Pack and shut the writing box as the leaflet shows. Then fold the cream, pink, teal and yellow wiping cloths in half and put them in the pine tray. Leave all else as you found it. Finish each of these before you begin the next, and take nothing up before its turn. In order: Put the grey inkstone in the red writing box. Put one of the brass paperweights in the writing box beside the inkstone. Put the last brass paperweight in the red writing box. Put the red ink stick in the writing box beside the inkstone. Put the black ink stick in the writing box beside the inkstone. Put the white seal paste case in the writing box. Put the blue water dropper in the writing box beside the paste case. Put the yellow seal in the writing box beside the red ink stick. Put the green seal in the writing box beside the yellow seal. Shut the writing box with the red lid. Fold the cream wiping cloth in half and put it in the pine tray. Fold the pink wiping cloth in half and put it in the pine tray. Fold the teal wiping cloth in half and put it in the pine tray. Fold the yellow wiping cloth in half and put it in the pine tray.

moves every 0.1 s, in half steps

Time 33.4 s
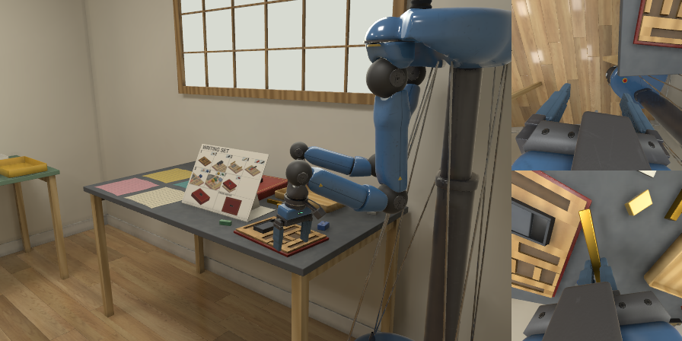C514 R542647674500600500518500598016e620601663 L525635554491599513582500557094e602603567

R471496483500464500500
R471498483501464502500
R471498483501464502500
R471496483500464500500
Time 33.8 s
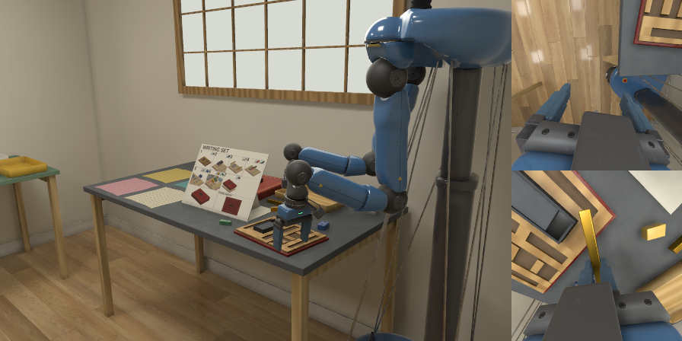C514 R535647670500600501490499599016e614599662 L525635554491599513582499557094e602603567

R469496485498464501500
R463496486498464501500
R456496484500464500500
R436496482501464502500
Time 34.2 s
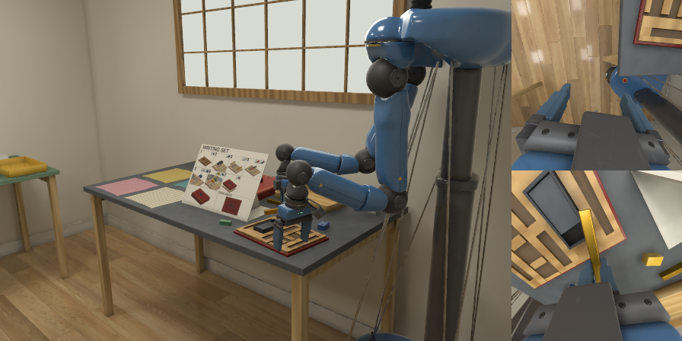C514 R527647666501600500462500593016e606596662 L525635554491599513582500557094e602603567

R420498484501466502500
R416500485500466500500
R419506486498468501500
R440520492499476503500
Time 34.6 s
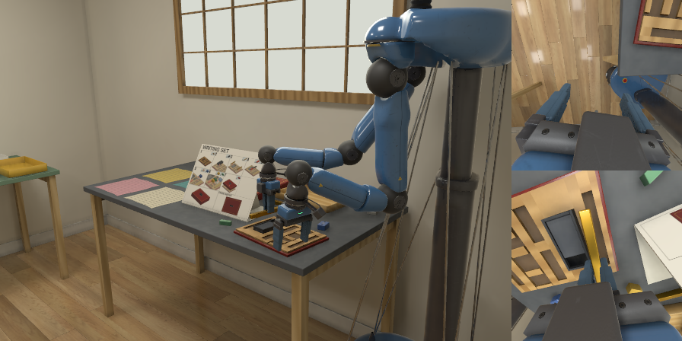C514 R509648663501600500440501580016e588586661 L524635554491599513582499557094e602603567

R464532496501488502500
R487532498
R497522499
R502510499
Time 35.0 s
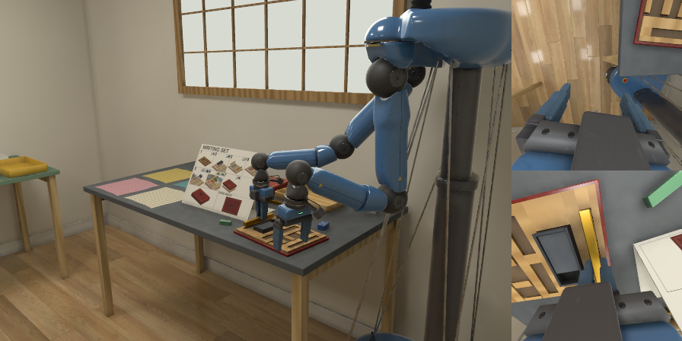C514 R504655662501600500435500576016e583581661 L525635554491599513582499557094e602603567

hold
hold
hold
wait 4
R500498500498498501500
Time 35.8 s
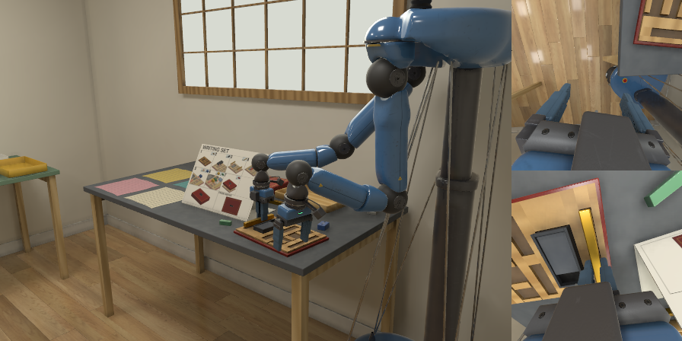C514 R504655662501600500435500576016e583581661 L525635554491599513582499557094e602603567

hold
R500500500
R499502498
R500504500
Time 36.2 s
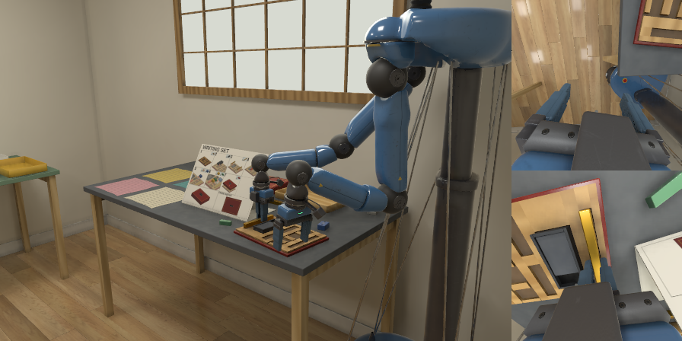C514 R504656662500600500435501576016e582581661 L525635554491599513582499557094e602603567

R500504500
R500504500
R500502500
R502504499
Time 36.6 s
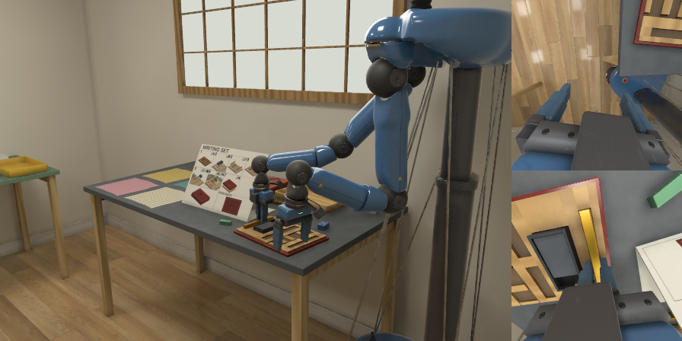C514 R504657662500600500435500576016e582581661 L525635554491599513582499557094e602603567

R502504499
R502502499
hold
hold
R500498500
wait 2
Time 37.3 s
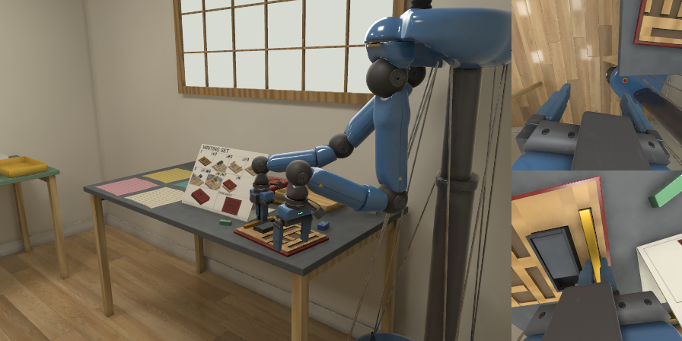C514 R504658662501600500435501576016e582581661 L525635554491599513582499557094e602603567

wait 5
R500500500500500500510
R500500500500500500508
hold
hold
hold
